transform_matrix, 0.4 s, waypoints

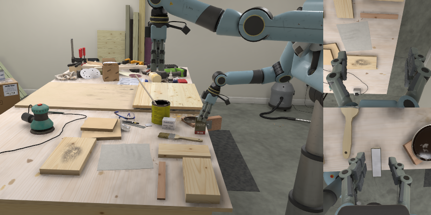R 399 -451 96, 34 0 -94, 0 -100 0, 46. L 629 -4 451, 0 0 -100, 0 100 0, 104. Camera 605 1017 660, 1 -94 -33, -100 -2 3
right matrix: 0.941 0.001 0.338 0.399 0.000 -1.000 0.002 -0.451 0.338 -0.002 -0.941 0.096; gripper: 0.046
left matrix: -1.000 -0.001 0.000 0.629 -0.001 1.000 0.001 -0.004 0.000 0.001 -1.000 0.451; gripper: 0.104

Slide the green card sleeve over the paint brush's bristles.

right matrix: 0.941 0.000 0.340 0.403 0.000 -1.000 -0.002 -0.451 0.340 0.002 -0.941 0.083
left matrix: -1.000 -0.001 0.000 0.629 -0.001 1.000 0.000 -0.004 0.000 0.000 -1.000 0.452
